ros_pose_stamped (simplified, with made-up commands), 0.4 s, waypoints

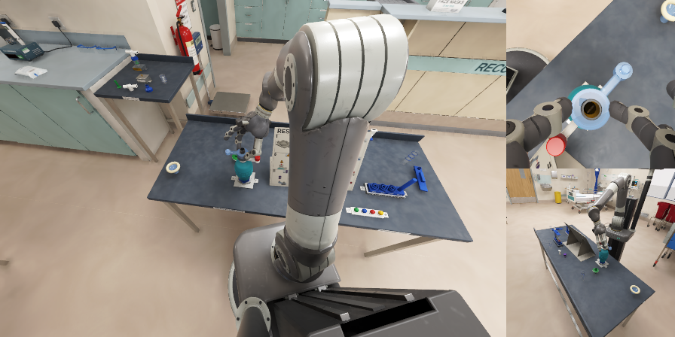R 473 83 235, -14 46 -88, 94 34 3, 39, tips 0 -33 175, 30 95 176, 0 30 177, -30 95 176. Base. Camera 9 141 782, 55 -12 -82, -21 -98 0
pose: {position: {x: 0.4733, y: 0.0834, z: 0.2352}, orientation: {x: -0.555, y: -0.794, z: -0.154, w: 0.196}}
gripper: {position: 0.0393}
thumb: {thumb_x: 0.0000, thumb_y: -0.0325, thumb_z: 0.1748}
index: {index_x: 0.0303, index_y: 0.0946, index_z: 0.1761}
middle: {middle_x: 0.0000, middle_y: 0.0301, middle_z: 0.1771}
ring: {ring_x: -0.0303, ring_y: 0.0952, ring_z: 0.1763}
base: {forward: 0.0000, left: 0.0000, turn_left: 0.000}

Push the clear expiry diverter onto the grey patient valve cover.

pose: {position: {x: 0.4732, y: 0.0830, z: 0.2158}, orientation: {x: -0.555, y: -0.794, z: -0.152, w: 0.196}}
gripper: {position: 0.0243}
thumb: {thumb_x: 0.0000, thumb_y: 0.0012, thumb_z: 0.1610}
middle: {middle_x: 0.0000, middle_y: -0.0211, middle_z: 0.1512}
ring: {ring_x: -0.0303, ring_y: 0.0949, ring_z: 0.1764}
base: {forward: -0.0001, left: 0.0000, turn_left: 0.000}
